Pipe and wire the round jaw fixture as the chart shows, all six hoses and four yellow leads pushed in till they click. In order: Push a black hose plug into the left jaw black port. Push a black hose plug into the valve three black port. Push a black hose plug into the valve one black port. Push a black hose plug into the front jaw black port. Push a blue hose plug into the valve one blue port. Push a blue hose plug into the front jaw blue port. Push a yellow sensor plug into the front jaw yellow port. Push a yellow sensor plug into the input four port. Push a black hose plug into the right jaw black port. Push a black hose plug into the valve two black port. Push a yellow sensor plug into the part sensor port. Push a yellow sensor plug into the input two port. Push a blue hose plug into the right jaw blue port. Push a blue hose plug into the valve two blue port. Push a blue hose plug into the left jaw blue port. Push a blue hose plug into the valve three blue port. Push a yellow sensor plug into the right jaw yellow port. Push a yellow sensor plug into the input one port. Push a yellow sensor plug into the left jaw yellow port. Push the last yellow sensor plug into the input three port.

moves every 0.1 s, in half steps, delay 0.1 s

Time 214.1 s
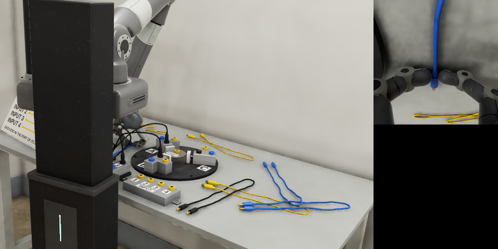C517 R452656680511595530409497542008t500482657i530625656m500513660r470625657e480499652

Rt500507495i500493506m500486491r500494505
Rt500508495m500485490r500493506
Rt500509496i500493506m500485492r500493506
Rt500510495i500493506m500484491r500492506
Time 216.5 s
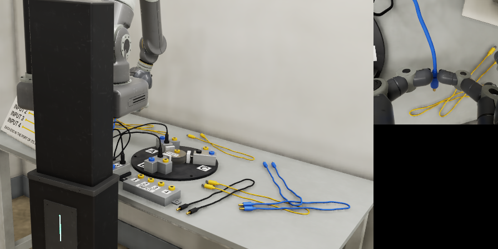C517 R444618678463593499427471563005t500484658i530597676m500512661r470596676e460467634

R484506421458528528500
R500506409460530530500
R521506397464530529500e562530510
R540504388470530526500e569526500
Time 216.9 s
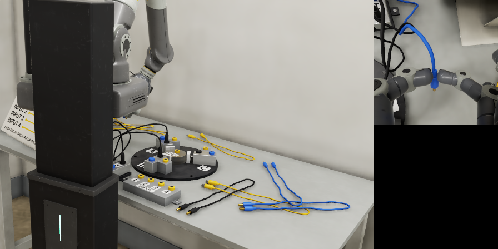C517 R442619659443580483449481584005t500484658i530595676m500512661r470595676e470472636

R556502388475528520500e575524488
R567504391478522514500e574522481
R572506394481520511500e574526478
R575512397484520512500e578532480
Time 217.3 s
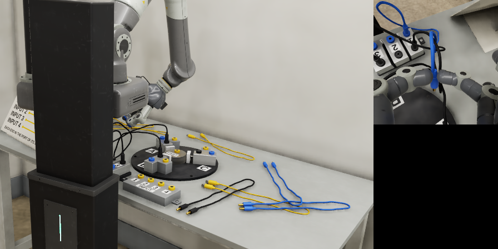C517 R454619635429568483469491595005t500484658i530595676m500512661r470595676e486477632

R574524399484520512500
R563536411484516509500
R542550439490510506500
R522548467494506502500
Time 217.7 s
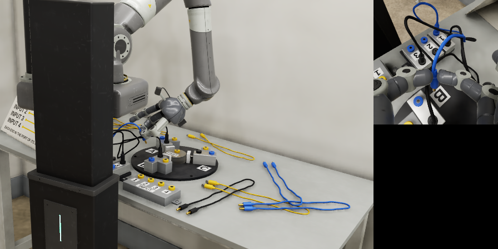C517 R469625615422561487483500599005t500484658i530595676m500512661r470595676e503489629

R509526486
R502506496
Rt500516491i500499501m500475483r500498501
R500500500t500512493i500495502m500479487r500494502
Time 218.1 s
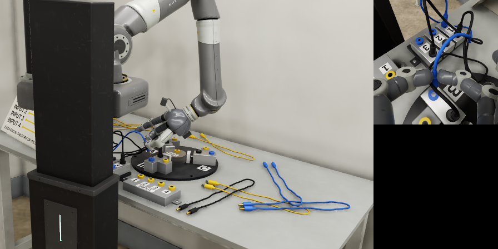C517 R471630612421560487485501599005t500484658i530595676m500512661r470596676e506492629

Rt500509495m500485491
Ri500498501r500497501
R502500499i500502499r500501500
R503500500
